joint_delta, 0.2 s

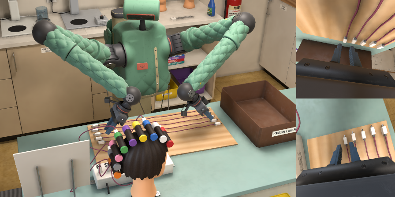R joints -34 135 27 120 -82 90 151, 637 -434 80, -9 -57 -82, -99 16 0, 23. L joints 124 16 -124 106 101 -98 -24, 719 79 72, 10 63 -77, -99 16 0, 23. Torso joints 510. Base. Camera 2146 -908 1210, -78 35 -52, 41 91 0

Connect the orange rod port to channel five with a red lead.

R478482516504479509510500 L496508492506491505501500 T499 B500500500
